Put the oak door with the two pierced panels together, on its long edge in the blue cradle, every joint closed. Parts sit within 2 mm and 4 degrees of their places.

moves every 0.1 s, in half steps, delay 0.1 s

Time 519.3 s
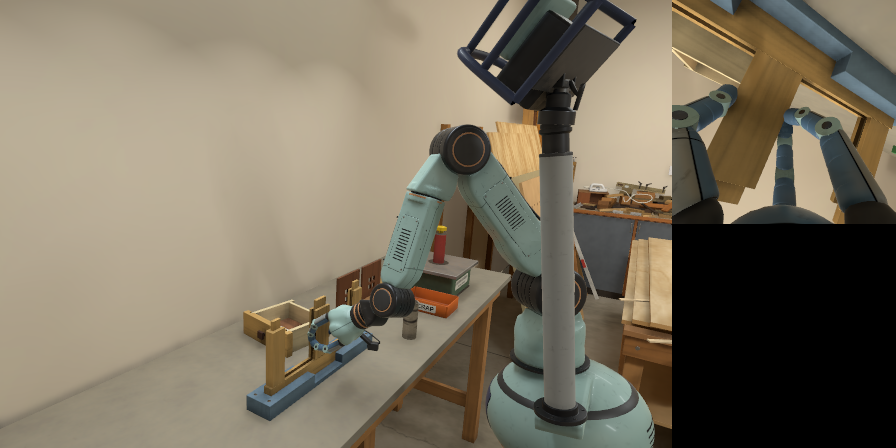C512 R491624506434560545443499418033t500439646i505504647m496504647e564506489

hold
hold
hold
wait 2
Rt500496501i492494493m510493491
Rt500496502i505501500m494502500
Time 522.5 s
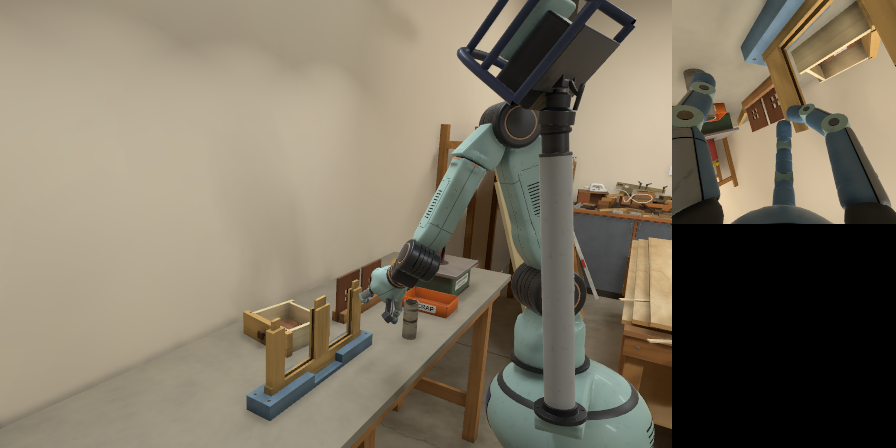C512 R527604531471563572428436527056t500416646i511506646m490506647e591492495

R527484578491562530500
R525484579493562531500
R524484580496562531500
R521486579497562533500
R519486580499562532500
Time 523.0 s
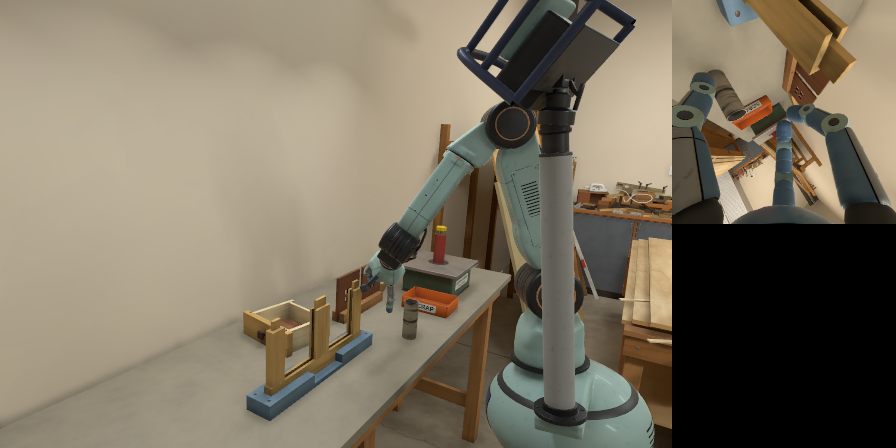C512 R535600553496564577477425562056t500416646i511506646m490506647e592492499

R517486581501562533500
R516486582502560535500
R514486583504560534500
R515488585505560536500
R510488585508558537500
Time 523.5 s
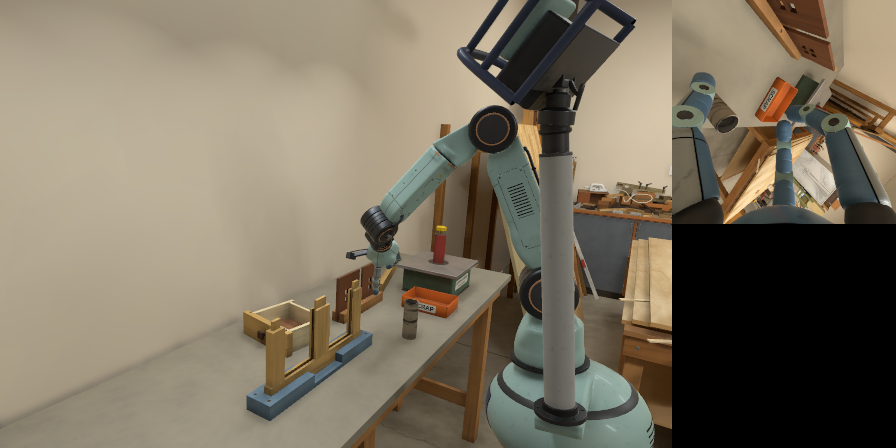C512 R540597575520566572538427557056t500416646i511506646m490506647e587495506

R508488586509558536500
R507488587509558536500
R507490587510556537500
R505490588511554539500
R501492589514554540500
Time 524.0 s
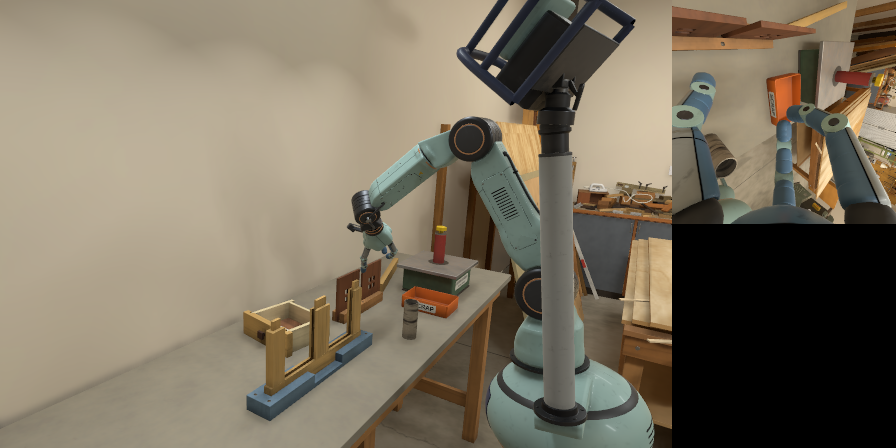C512 R542594599533571562583447517056t500416646i511506646m490506647e581500516

R499494589514554540500
R495496586512554541500
R491500583512554541500
R490508580512552541500
R488526565509548536500
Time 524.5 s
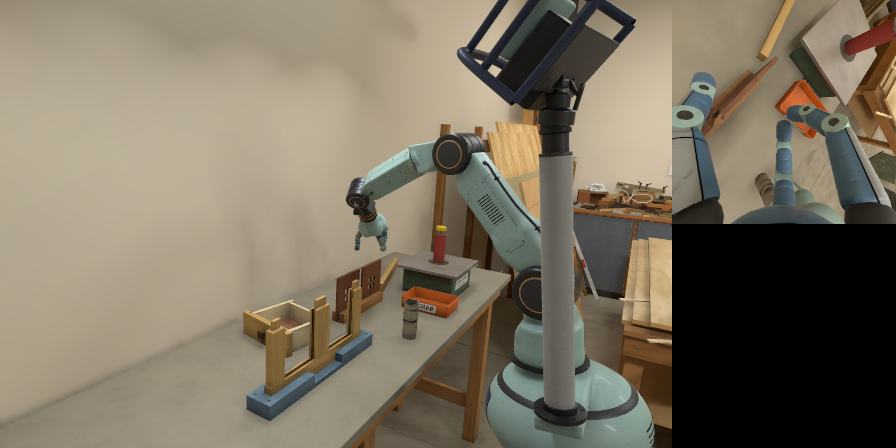C512 R541594622535578552592483464056t500416646i511506646m490506647e576509531

R489542544507540530500
R493546522505522518500
R498538505
R500520500
hold
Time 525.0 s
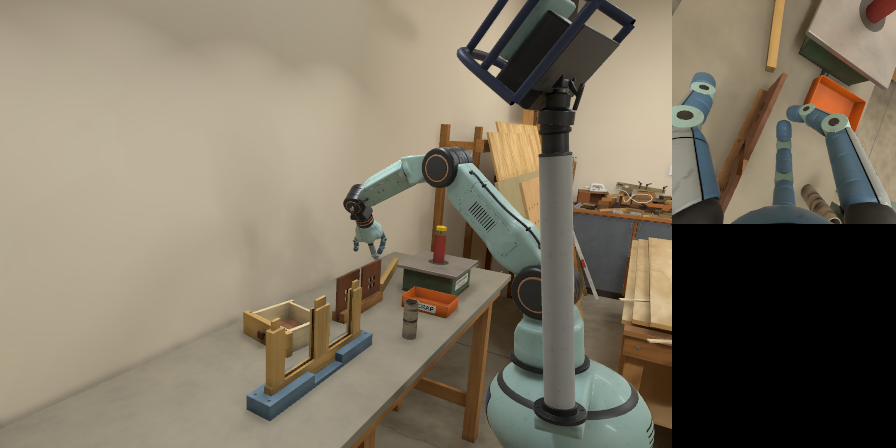C512 R539604630532582547582500443056t500416646i511506646m490506647e572519540

R502502499
hold
Rt500508501
Rt500521505
Rt500533506
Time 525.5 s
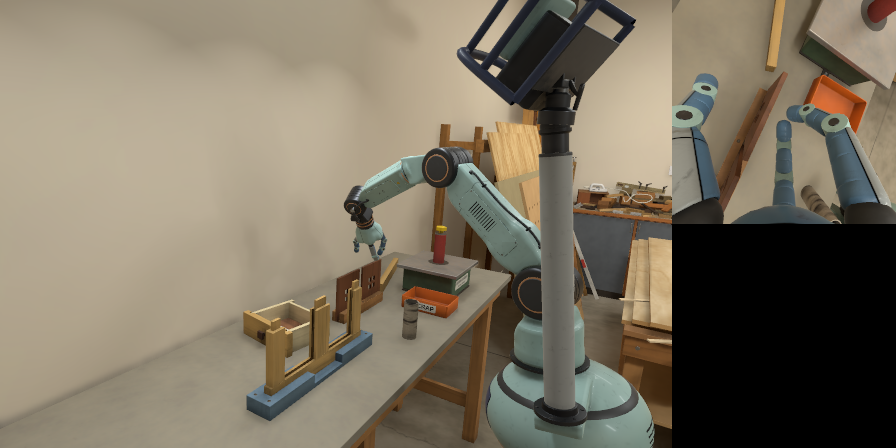C512 R539604630532582547582501443052t500422647i511506646m490506647e572519540

Rt500532503
Rt500524499
Rt500516496
Rt500512496
Rt500507497
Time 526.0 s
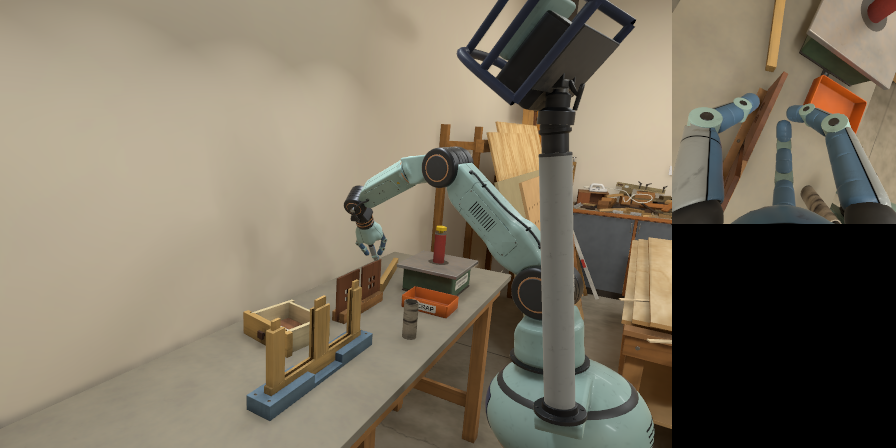C512 R539604630532582547582500443024t500463649i511506646m490506647e572519540

hold
hold
R493532499499500498500
R487562498
R490560498497500499500
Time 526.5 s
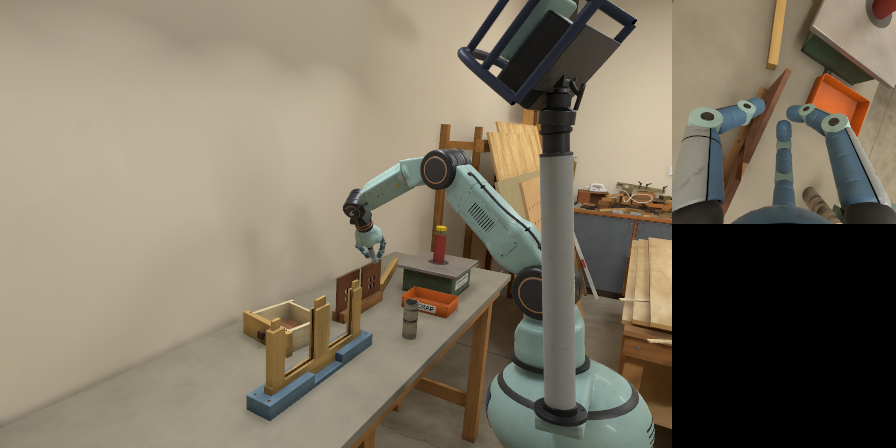C512 R538609629533582547582500443021t500468647i511506646m490506647e571520541

R497542499
R500520500
R500506500
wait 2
Rt500505500i496498500m505497500
hold
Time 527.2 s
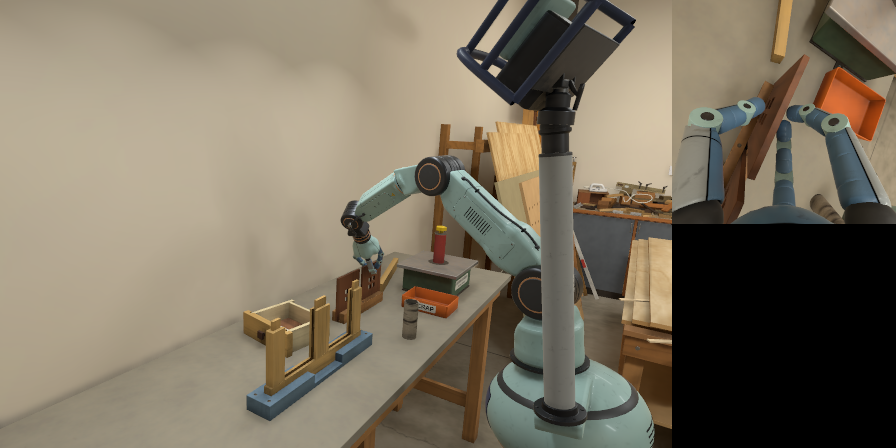C512 R537616629533582546582499443021t500468647i511506646m490506647e568524543

Rt500505500i496498500m506497499
Rt500505500i495498500m504498499
Rt500505500i496498500
Rt500505500
Rt500505500
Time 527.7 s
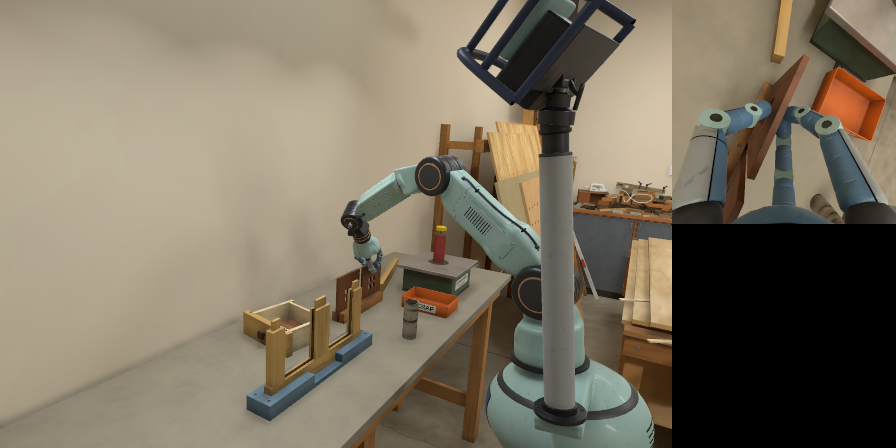C512 R537616629533582546582499443010t500476647i507503648m494503648e568524543

Rt500505500
Rt500505500
Rt500501500i496498498m504499498
Rt500511494i482490488m518491488
Rt500522487i470483474m530484475
Rt500528482i463480463m536480464
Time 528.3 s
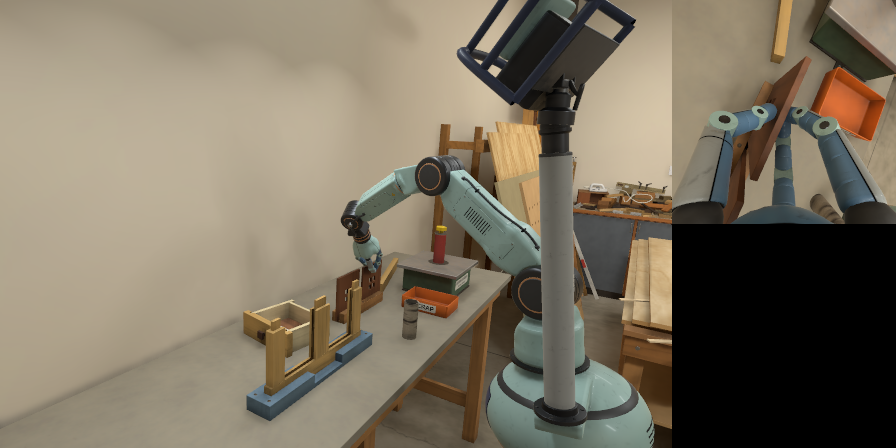C512 R537616629533582546582499443003t500483646i505502647m494502647e568524543

R500496500
R500482500
R500466500i465481465
R500456500
R500454500
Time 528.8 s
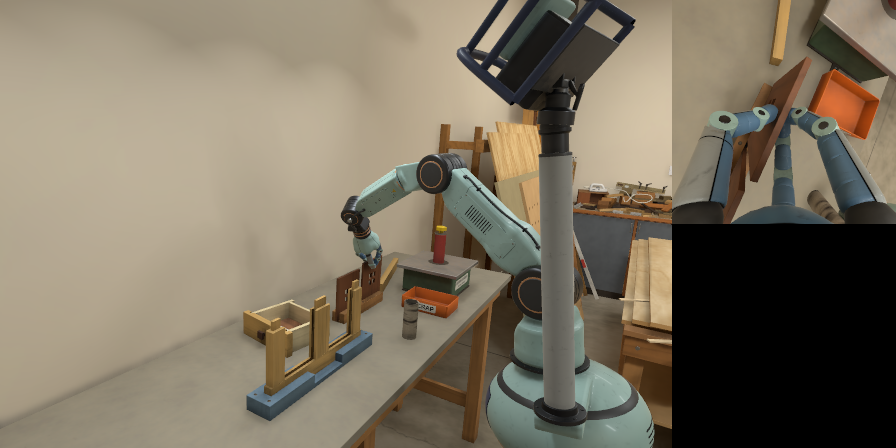C512 R537611629533583546582499443001t500484645i504501647m495501647e569523542

R500470500
R500490500
R500500500
hold
R499496498
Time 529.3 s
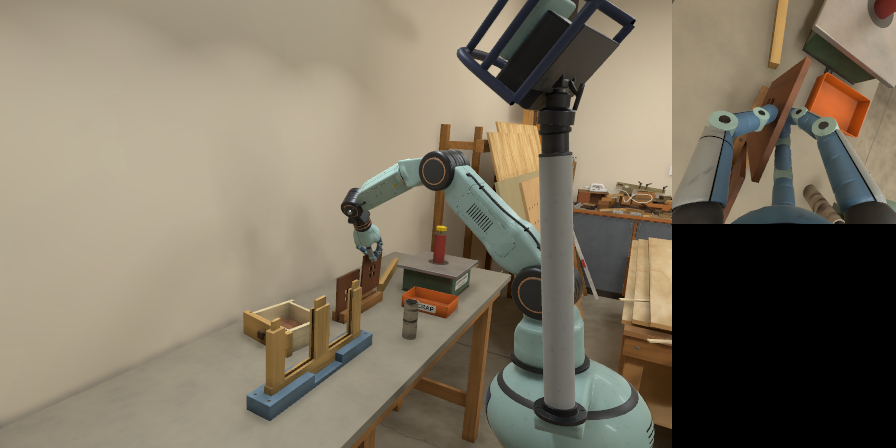C512 R537606629533583546582499443001t500484645i504502647m495501647e570521541

R497478499504496500500
R490456498509488500500
R472428494519474501500
R451410487529462503500
R437404479531454504500
